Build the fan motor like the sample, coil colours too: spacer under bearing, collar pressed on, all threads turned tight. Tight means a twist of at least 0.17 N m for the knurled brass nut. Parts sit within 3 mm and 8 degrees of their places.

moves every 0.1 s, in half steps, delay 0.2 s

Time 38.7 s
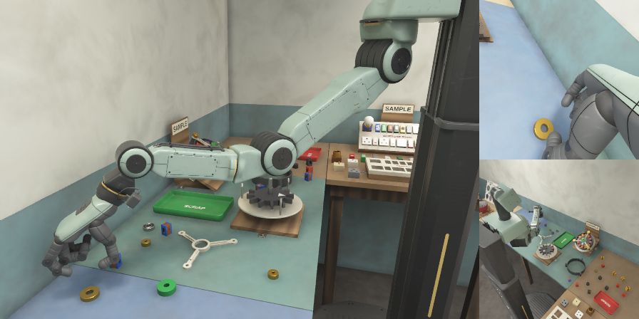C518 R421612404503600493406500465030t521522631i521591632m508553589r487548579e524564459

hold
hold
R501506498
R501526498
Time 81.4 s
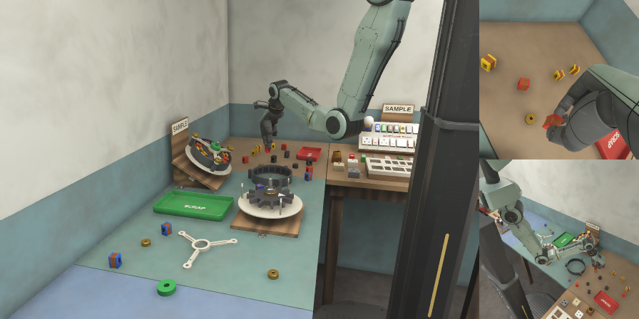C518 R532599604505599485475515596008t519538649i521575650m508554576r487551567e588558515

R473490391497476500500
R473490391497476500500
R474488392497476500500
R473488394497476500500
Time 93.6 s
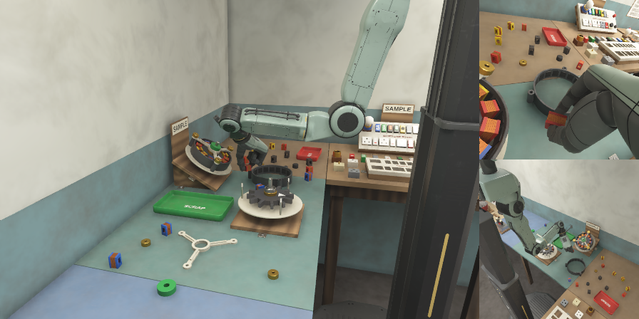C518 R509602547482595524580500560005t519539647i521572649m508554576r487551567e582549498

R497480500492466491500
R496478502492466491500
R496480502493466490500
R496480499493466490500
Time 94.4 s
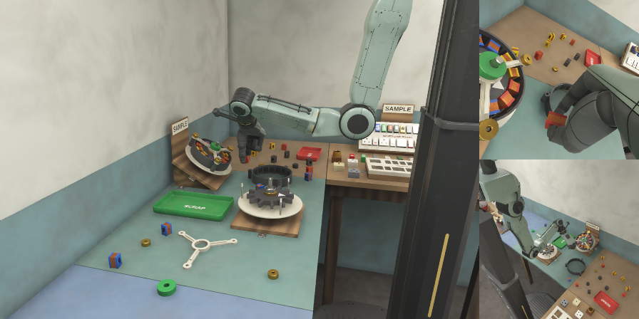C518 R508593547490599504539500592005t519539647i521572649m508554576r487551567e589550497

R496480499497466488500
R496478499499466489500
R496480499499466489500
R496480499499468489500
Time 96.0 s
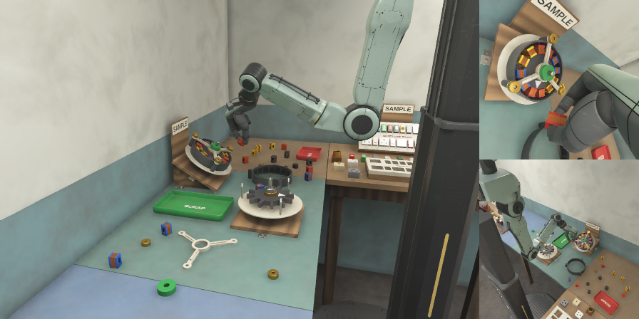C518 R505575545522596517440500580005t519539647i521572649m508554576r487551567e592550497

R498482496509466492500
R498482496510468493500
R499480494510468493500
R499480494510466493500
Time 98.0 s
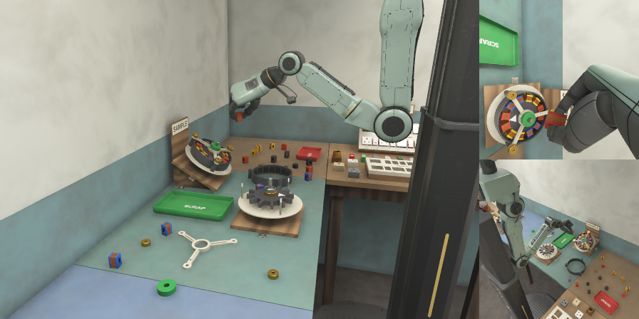C518 R502553543473571566408500462005t519539647i521572649m508554576r487551567e614550489

R500482500511468506500
R502482501510466507500
R502482501511466509500
R502482501511466509500
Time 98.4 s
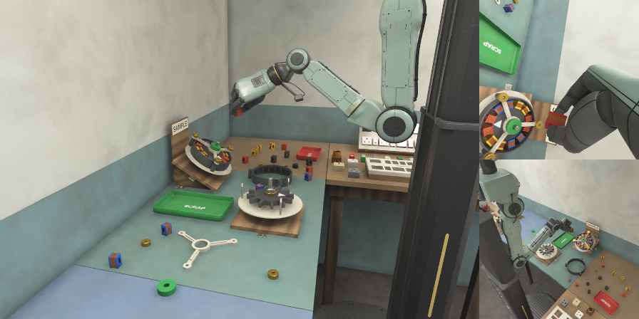C518 R502549542453563561420500440005t519539647i521572649m508554576r487551567e614550487

R502482501508466509500
R500490503508466509500
R500502503508466509500
R500532503506468509500
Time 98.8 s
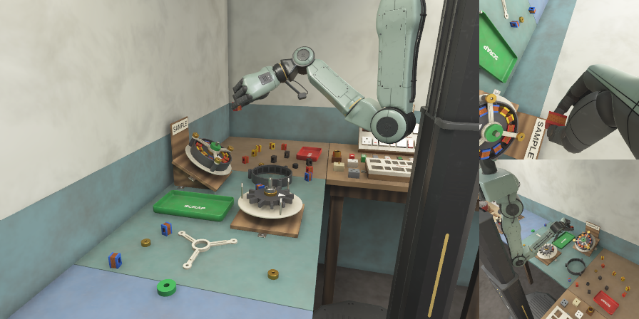C518 R501545542434555551439500421005t519539647i521572649m508554576r487551567e610550487

R500566503504474508500
R502592501504482505500
R500600500
R500568500500498500500
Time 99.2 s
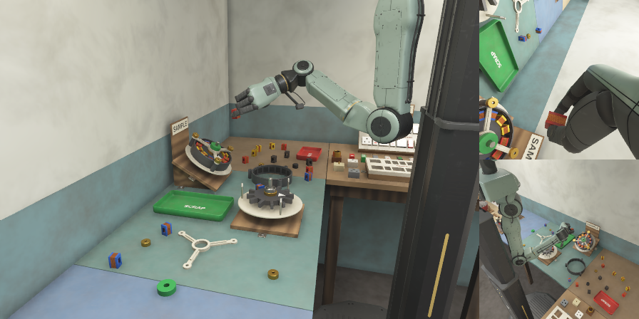C518 R501554542422549539455500411005t519539647i521572649m508554576r487551567e609550486

R501526498
R501504498501500498500
hold
R500502500t503512497i502490497
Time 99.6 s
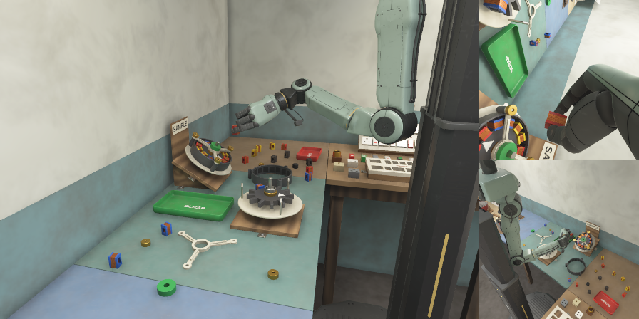C518 R501566542421548538457500410005t520539647i521572649m508554576r487551567e611550484

R500536500
R499580502
R500602500
R502604501
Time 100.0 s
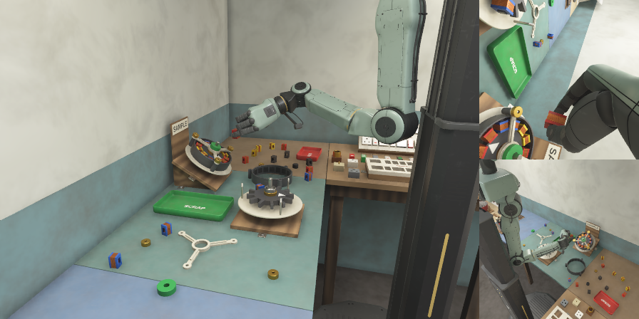C518 R501575542421549538457500410005t521539648i522572650m508554576r487551567e611550483

R502586501
R501562498
R501534498
hold
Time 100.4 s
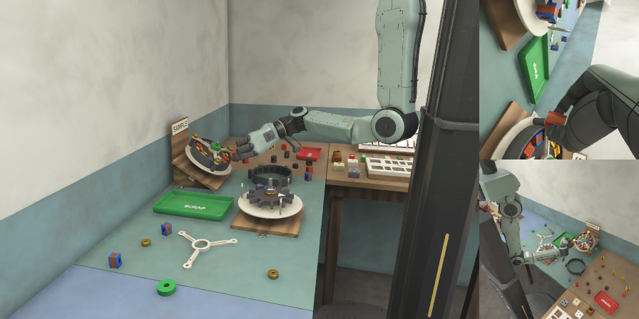C518 R501594542421548538457500410005t521539648i522572650m508554576r487551567e611550484

hold
R500500500
hold
R500502500
R500514500e500516500
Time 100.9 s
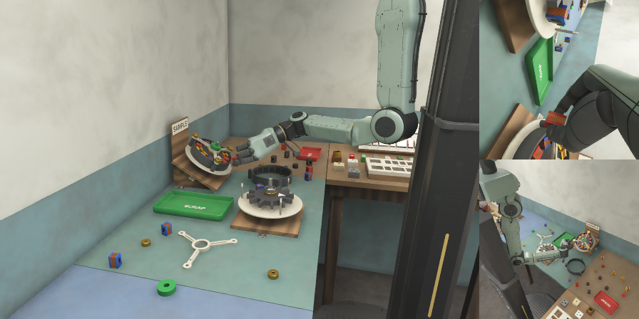C518 R501596542421548538457500410005t521539648i522572650m508554576r487551567e611550484

R500530500e500534500
R500540500e500542500
R500538500e500540500
R500530500e500532500
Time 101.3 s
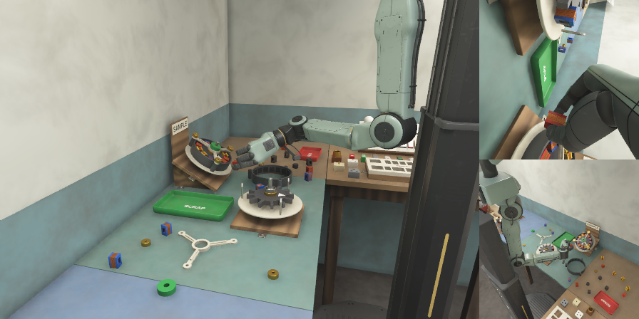C518 R501602542421549538457500410005t521539648i522572650m508554576r487551567e611556484

Rt501511497i501489497e500516500
hold
hold
hold
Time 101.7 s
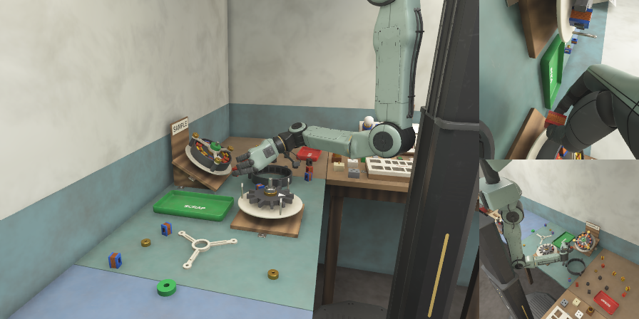C518 R501605542421548538457500410005t521539648i522572650m508554576r487551567e611560484

hold
R500514500
R500528500
R501534498
R501532498
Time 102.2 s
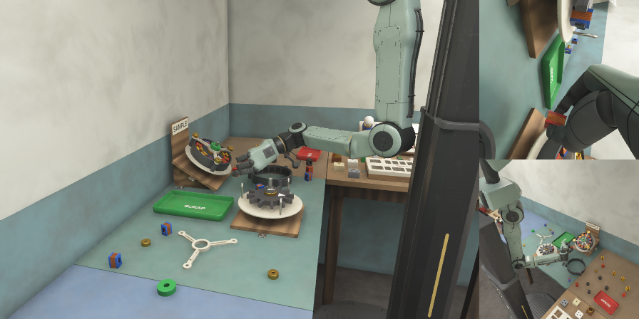C518 R501608542421549538457500410005t521539648i521572650m508554576r487551567e611560484

R500530500
R500526500
R500516500
hold
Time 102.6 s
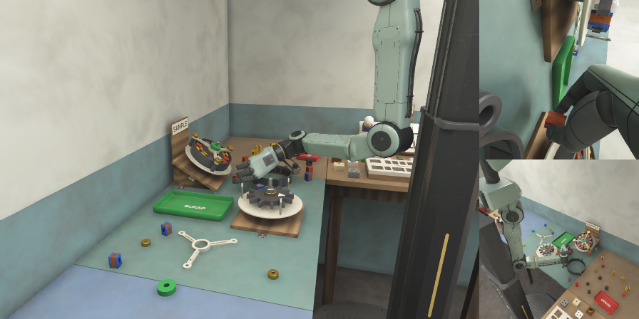C518 R501615542421548538457500410005t521539648i521572650m508554576r487551567e610560485

hold
Rt500511497
R500502500498500499500
R500510500497500498500
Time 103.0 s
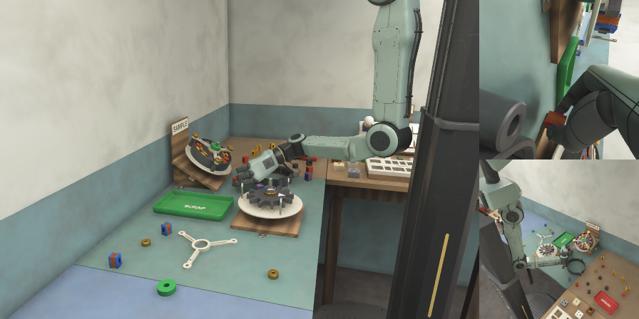C518 R501616542421548538457500410005t521539648i521572650m508554576r487551567e609560486

R500520500495500496500
R500522500495500496500
R500516500
R500508500
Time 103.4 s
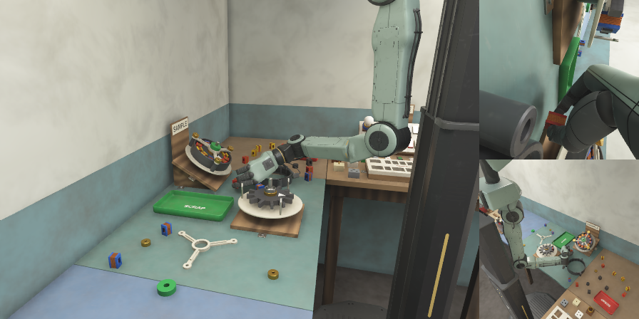C518 R501619542422551537457499410005t520539648i521572650m508554576r487551567e608560487

hold
hold
Rt501508498i501491497
Rt500503499i500497499
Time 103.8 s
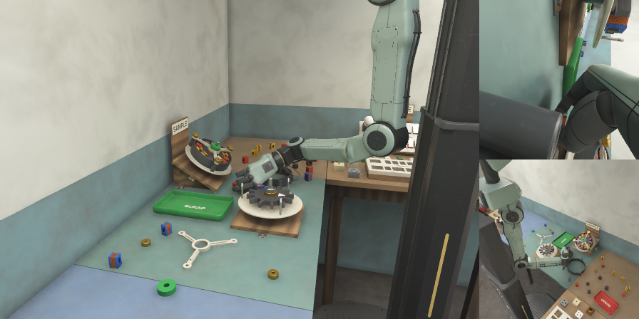C518 R501621542422552536457498410005t520539648i521572650m508554576r487551567e608560487

Rt500499500i500501500
hold
Ri500501500
Rt500499500
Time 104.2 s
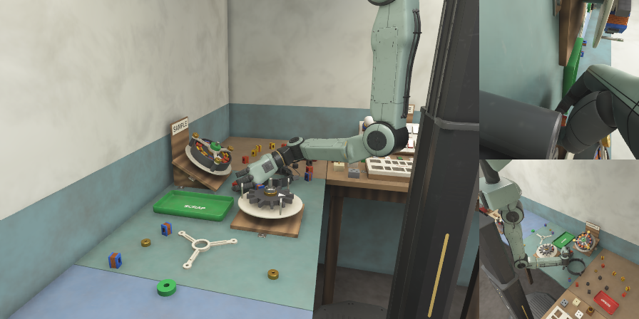C518 R501621542422552536457499410007t519537648i521573650m508554576r487551567e608560487

Rt500497500i500503500
Rt500492500i499509500m500499503r500499503
Ri499508500m500500505r500497507
Rt500496501m500497507r500497508
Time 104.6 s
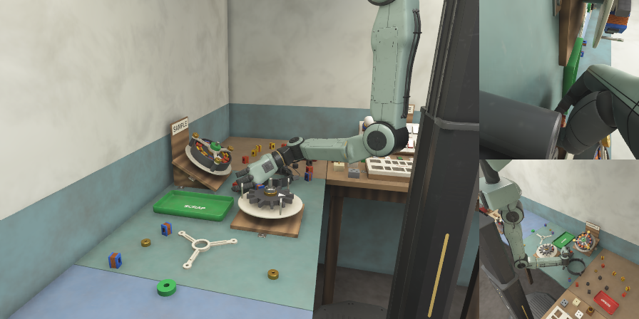C518 R501621542422552536457499410013t519534648i521578650m508553576r487551568e608560487

R501498498m500499509r500499507
R511488496m500500506r500500505
R520476490m500502504
R523474490m500500503r500500502
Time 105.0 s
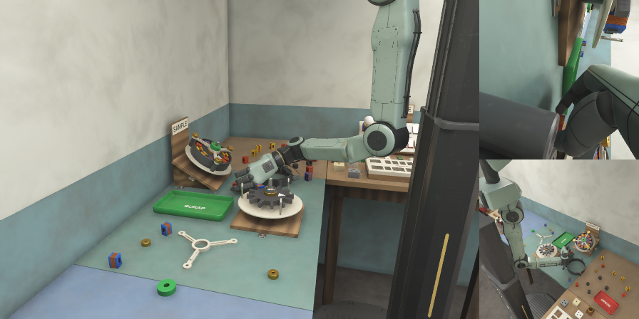C518 R502619542422552536457499410019t519530649i520583650m508552586r487548577e609560486

R519474492m500500503
R509462494
R503442500
R500420500
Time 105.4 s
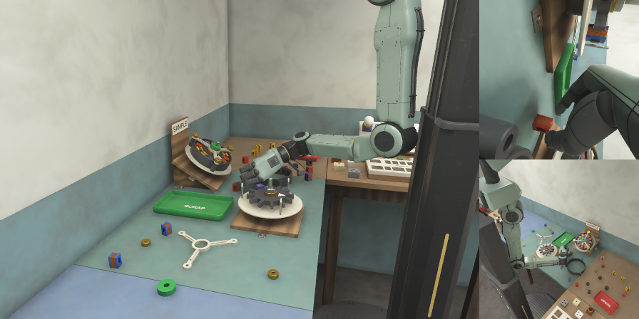C518 R506614539422552536457498410019t519530649i520583650m508552589r487548579e611560482

R499402502500502500500
R497396508500508497500
R493400515498514493500
R489422521496522492500
